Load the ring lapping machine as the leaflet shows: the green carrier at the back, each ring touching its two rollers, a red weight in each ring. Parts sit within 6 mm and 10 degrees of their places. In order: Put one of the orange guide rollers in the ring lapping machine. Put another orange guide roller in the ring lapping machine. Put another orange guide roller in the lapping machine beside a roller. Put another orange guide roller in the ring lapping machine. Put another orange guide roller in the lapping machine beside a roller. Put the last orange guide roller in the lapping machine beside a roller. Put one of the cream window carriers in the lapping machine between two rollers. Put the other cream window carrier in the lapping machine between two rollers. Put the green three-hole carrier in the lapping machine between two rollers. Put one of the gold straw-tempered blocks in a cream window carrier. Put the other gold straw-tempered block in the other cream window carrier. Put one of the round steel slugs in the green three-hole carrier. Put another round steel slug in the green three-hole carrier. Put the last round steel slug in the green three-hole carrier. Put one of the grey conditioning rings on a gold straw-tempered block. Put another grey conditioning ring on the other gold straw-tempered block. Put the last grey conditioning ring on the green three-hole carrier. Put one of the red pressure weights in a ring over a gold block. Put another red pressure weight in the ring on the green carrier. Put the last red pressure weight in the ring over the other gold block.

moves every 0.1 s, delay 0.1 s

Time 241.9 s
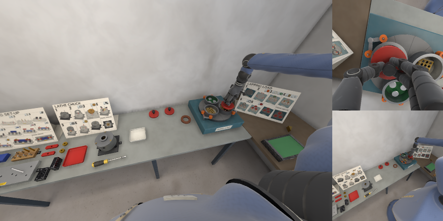C546 R640659429500600500409500459009t500483675i515514677m485514677e668534330 E488546

hold
R499495498
R498499499
R498506499
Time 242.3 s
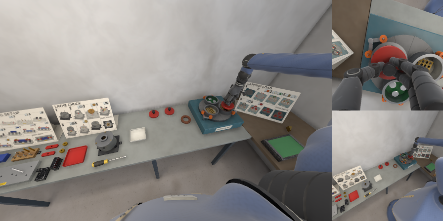C546 R641659429500600500409500459009t500483675i515514677m485514677e668534330 E488546

R498509499
R498506499
R498504499
R499503498
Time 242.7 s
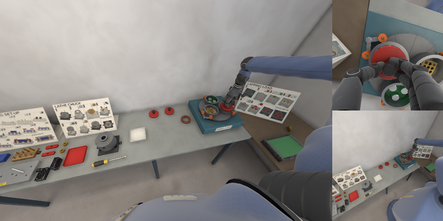C546 R640664429500600500409500459009t500483675i515514677m485514677e667535332 E488546

R499503498
R499503499
R499501499
R499498498
